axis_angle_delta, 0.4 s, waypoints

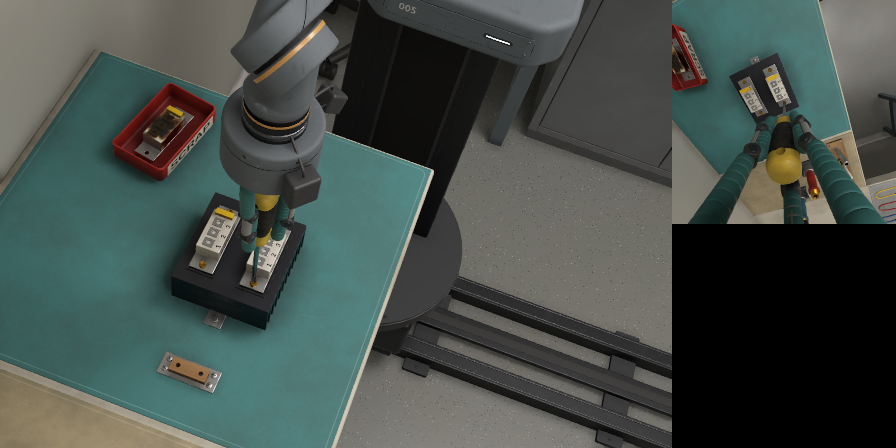R 570 -77 1038, -1 -1 -100, -33 94 -1, 28. Base. Camera 1113 77 1915, -55 -7 -83, -33 93 14

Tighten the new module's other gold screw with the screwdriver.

position: 0.1 0.1 0.1; rotation: 0.01 0.01 1.00 49.3; gripper: 1.9
base: 0.0 0.0 0.0
